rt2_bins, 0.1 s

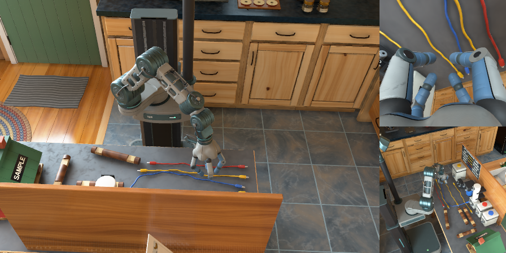R 503 260 113, 21 14 -97, -16 98 11, 41, tips 0 -30 157, 31 0 158, 0 30 157, -30 0 158. Base. Camera 1458 169 1401, -68 0 -73, -1 100 1

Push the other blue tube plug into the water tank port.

0 127 146 128 130 126 140 189 128 128 128 128 128 128 128 128 128 128 128 128 128 128 128
